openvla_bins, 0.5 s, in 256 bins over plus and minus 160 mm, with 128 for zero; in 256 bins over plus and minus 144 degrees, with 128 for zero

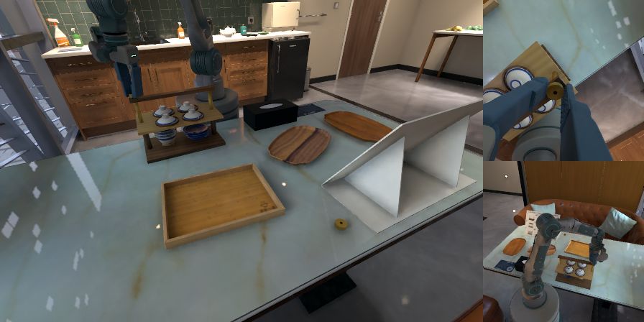R -376 -231 746, -6 79 61, -86 -35 36, 27. Base. Camera 1187, -3 -83 -56

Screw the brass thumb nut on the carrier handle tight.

131 126 130 129 145 140 1 128 128 128
